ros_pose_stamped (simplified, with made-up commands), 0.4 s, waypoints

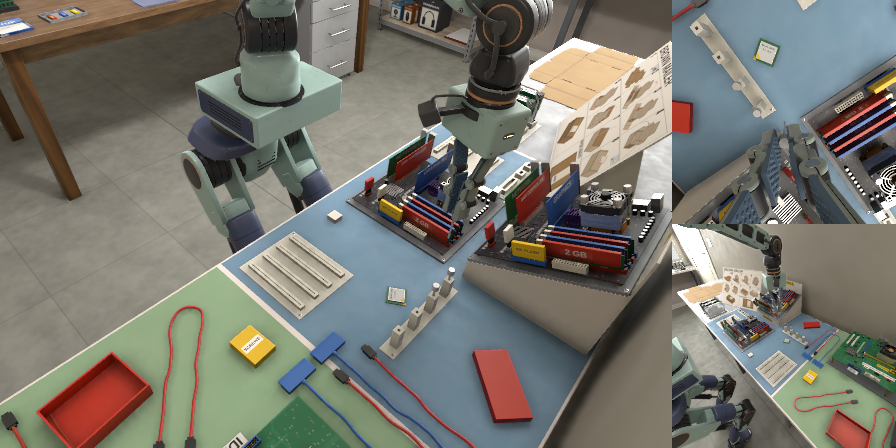R 562 -77 179, 0 0 -100, -94 34 0, 10. Base. Camera 771 -612 630, -47 55 -69, 73 68 5
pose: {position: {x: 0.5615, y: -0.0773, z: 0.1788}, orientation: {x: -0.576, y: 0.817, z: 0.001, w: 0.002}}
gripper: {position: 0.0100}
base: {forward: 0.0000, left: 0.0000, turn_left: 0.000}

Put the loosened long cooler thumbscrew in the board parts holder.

pose: {position: {x: 0.5848, y: -0.1624, z: 0.1706}, orientation: {x: -0.195, y: 0.981, z: -0.002, w: 0.004}}
gripper: {position: 0.0000}
base: {forward: 0.0000, left: 0.0002, turn_left: 0.000}
